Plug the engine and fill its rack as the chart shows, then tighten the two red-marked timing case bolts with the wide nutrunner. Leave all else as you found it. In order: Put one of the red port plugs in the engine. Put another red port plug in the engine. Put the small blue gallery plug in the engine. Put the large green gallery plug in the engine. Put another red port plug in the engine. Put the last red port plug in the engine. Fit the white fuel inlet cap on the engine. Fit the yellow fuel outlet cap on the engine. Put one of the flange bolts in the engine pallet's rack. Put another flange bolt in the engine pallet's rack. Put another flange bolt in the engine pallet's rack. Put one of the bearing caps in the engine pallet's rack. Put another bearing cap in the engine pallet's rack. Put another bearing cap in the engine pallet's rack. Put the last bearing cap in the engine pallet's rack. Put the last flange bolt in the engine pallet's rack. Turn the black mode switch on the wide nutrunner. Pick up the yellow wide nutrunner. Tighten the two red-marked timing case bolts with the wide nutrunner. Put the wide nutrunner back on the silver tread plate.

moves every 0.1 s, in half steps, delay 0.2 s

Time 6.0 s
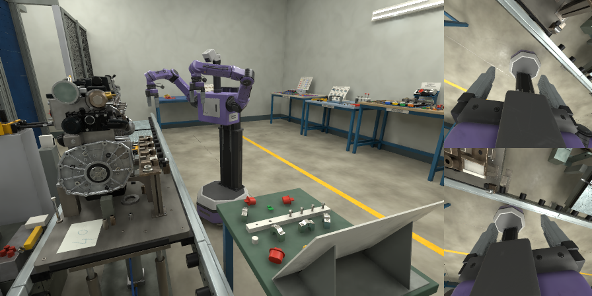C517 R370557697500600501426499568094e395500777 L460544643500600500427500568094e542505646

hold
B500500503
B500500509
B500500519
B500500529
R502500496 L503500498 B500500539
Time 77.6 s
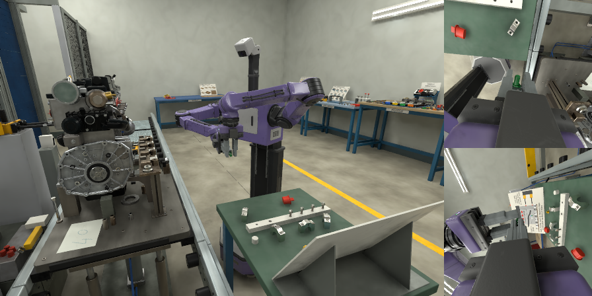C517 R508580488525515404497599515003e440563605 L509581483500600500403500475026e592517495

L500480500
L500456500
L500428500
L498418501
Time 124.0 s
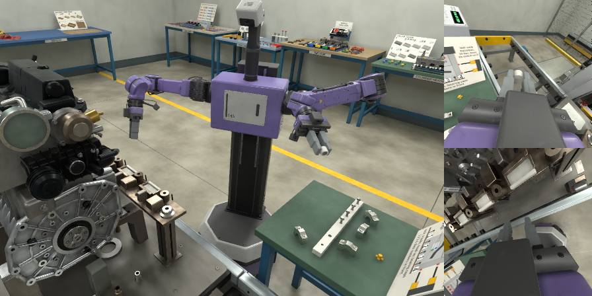C530 R411649534496595469449525582029e410616633 L576600434514530406402490483021e644578524

R524560589546472500500
R515544563534480498500
R508526538522488499500
hold
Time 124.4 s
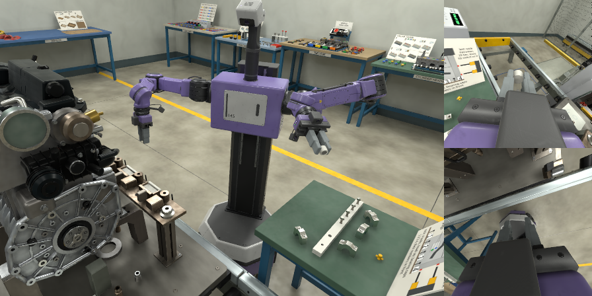C530 R415660550500600495435504576029e412615636 L576600434513529405402490483021e644578523

R500504508
hold
hold
hold
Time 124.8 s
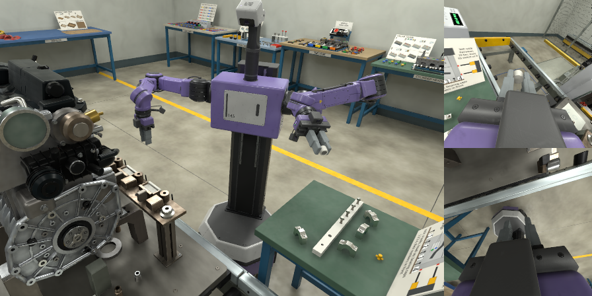C530 R416662552500600500433500574029e411614636 L576600434514530405402490483021e644578523

B500500499
B501500494
B503500484
B504500471
L496500498 B506500459
R498502502 B508500449
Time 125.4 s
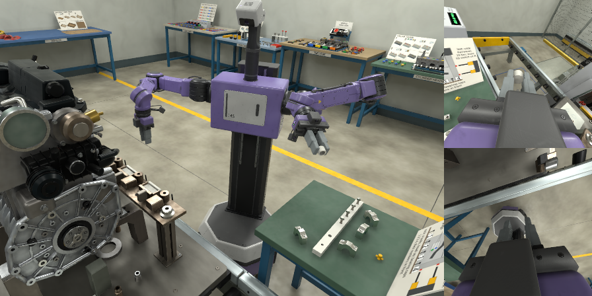C530 R415661555500600500435500576029e413614640 L572600433511530405402490486021e641578518

B510499440
B510499432
R500500502 L498500500 B511499426
B512499422
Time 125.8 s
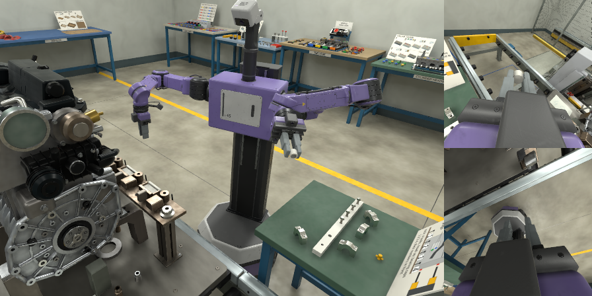C530 R408662571500600500448500585029e421614657 L544600426496530405401490501021e624578499

B513499419
L498500500 B513499417
L498500500 B513499418
B513499421
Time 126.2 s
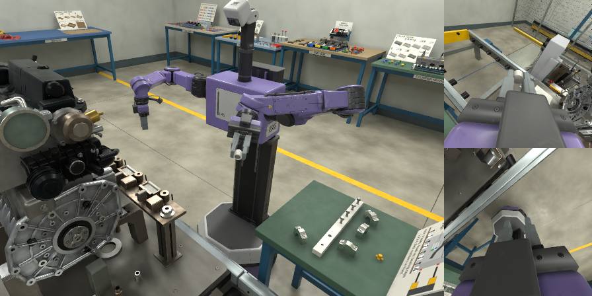C530 R404662597500600500468500595029e436614678 L504600425475530408403490523021e597578477

B512499426
B510499432
L502500500 B509499440
B508499450
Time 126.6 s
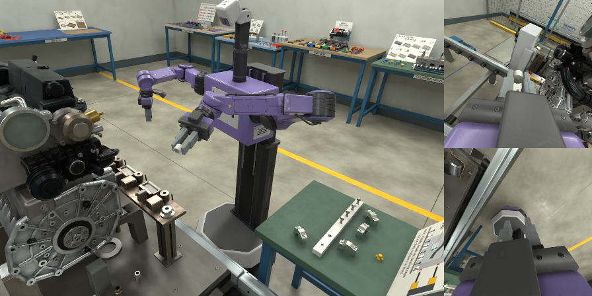C530 R405662622500600500490500599029e454614694 L464600432455530416411490544021e568578463

B506500460
R500500498 L502500498 B504500472
R500498498 L504500498 B503500483
R500498496 L506500498
